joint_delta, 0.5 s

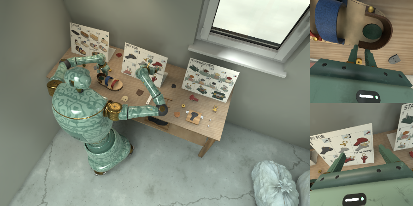R joints 85 67 -56 127 -157 93 28, 565 -303 328, 82 0 -58, 1 -100 1, 99. L joints 80 33 -81 91 107 -107 86, 525 166 52, -2 0 -100, 9 100 0, 22. Torso joints 267. Base. Camera -362 -730 1589, 44 19 -88, 39 -92 -1

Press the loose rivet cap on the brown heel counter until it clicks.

L494499500498493505497478 B500500500
